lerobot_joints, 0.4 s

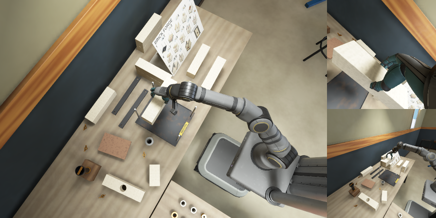R joints 14 46 48 43 -41 64 20, 662 74 344, 0 7 -100, 100 0 0, 51, tips 13 10 105, 18 74 105, 4 74 105. Torso joints 582. Base. Camera 497 325 1243, 14 -23 -96, -86 -51 0
{"j1.pos": 14.0, "j2.pos": 46.3, "j3.pos": 48.3, "j4.pos": 43.2, "j5.pos": -41.2, "j6.pos": 63.7, "j7.pos": 20.1, "grip.pos": 64, "thumb_x.pos": 12.8, "thumb_y.pos": 10.0, "thumb_z.pos": 104.5, "index_x.pos": 17.9, "index_y.pos": 73.5, "index_z.pos": 105.3, "middle_x.pos": 3.7, "middle_y.pos": 74.2, "middle_z.pos": 105.3, "t1.pos": 582.1, "forward.pos": 0.0, "left.pos": 0.0, "turn_left.pos": 0.0}

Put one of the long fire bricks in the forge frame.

{"j1.pos": 14.1, "j2.pos": 46.0, "j3.pos": 48.4, "j4.pos": 43.4, "j5.pos": -41.2, "j6.pos": 63.7, "j7.pos": 20.1, "grip.pos": 45, "thumb_x.pos": 15.4, "thumb_y.pos": 38.0, "thumb_z.pos": 98.5, "index_x.pos": 17.2, "index_y.pos": 54.7, "index_z.pos": 103.4, "middle_x.pos": 4.1, "middle_y.pos": 65.6, "middle_z.pos": 104.1, "t1.pos": 582.2, "forward.pos": -13.3, "left.pos": -3.6, "turn_left.pos": 0.0}
